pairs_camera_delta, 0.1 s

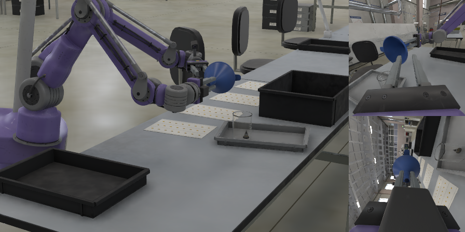R 128 -111 1977, 52 -24 82, 0 96 28, 17. L 103 -157 2126, 12 29 -95, -99 3 -12, 29. Camera 692, 0 -96 -29

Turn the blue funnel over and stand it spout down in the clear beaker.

R: position x=+0 y=+0 z=+0 rotation rx=-0.1 ry=+0.0 rz=+0.0 grip=-17 | L: position x=+1 y=+4 z=-13 rotation rx=+0.0 ry=-0.5 rz=-0.1 grip=-5
